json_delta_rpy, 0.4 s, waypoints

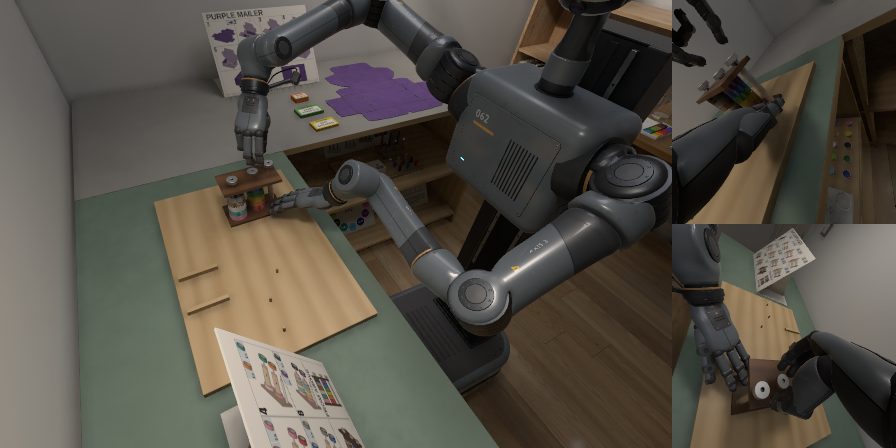R 537 -322 171, 1 -2 -100, 54 84 -1, 35, tips 17 21 123, 26 72 124, 6 72 124, -13 40 67. L 446 -219 5, 4 -4 -100, -69 72 -6, 28, tips 58 -103 74, 33 -143 96, 6 -153 101, -22 -144 97. Base. Camera 707 388 660, -34 -62 -71, -90 44 5

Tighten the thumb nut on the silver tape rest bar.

{"right": {"position": {"x": -9.2, "y": -2.8, "z": -0.9}, "rotation": {"roll": 0.7, "pitch": 0.6, "yaw": 47.6}, "thumb": {"thumb_x": 0.1, "thumb_y": 0.1, "thumb_z": 0.0}, "index": {"index_x": 0.3, "index_y": 0.0, "index_z": 0.0}, "middle": {"middle_x": 0.0, "middle_y": 0.4, "middle_z": -0.2}, "ring": {"ring_x": 0.0, "ring_y": 0.7, "ring_z": -0.5}}, "left": {"position": {"x": -0.4, "y": 3.1, "z": -10.8}, "rotation": {"roll": 2.4, "pitch": 2.7, "yaw": 0.3}, "grip": 0.13, "thumb": {"thumb_x": 0.5, "thumb_y": 0.4, "thumb_z": 0.2}, "index": {"index_x": -0.2, "index_y": -0.6, "index_z": -0.4}, "middle": {"middle_x": -1.0, "middle_y": 16.8, "middle_z": 15.6}, "ring": {"ring_x": -0.2, "ring_y": 0.2, "ring_z": 0.0}}, "base": {"forward": -0.1, "left": 0.1, "turn_left": 0.0}}
